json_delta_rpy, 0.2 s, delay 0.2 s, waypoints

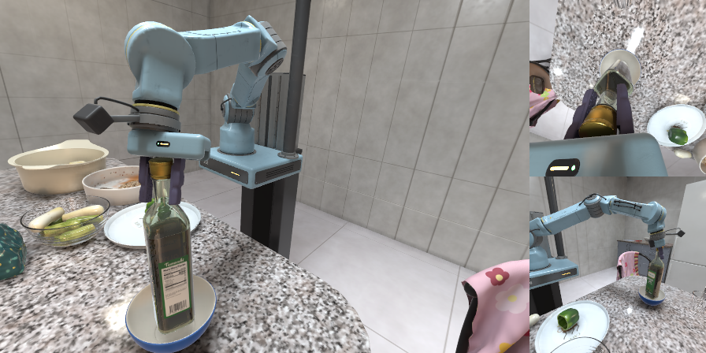R 623 440 284, 26 21 -94, 60 -80 -2, 31. Base. Camera 760 769 436, -71 -61 -34, -67 74 6

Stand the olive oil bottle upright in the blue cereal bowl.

{"arm": {"position": {"x": -1.5, "y": -0.1, "z": -25.1}, "rotation": {"roll": 0.8, "pitch": -0.7, "yaw": -0.2}, "grip": 0.00}, "base": {"forward": 0.0, "left": -0.6, "turn_left": 0.0}}
